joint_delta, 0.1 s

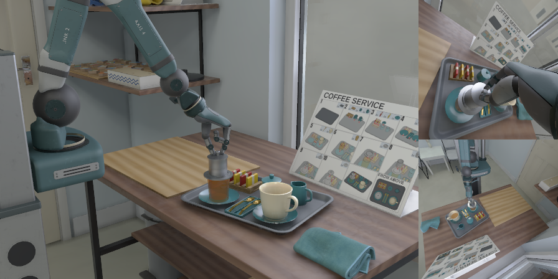R joints 21 10 141 -8 1, 454 -138 157, 1 0 -100, 93 -38 1, 2, tips 15 35 125, 16 61 125, 6 45 63. Torso joints 623. Base. Camera -287 -1201 586, 53 79 -29, 83 -56 -2

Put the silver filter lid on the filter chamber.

R499500500500500506t500494500i500506500m500499501 B500500500
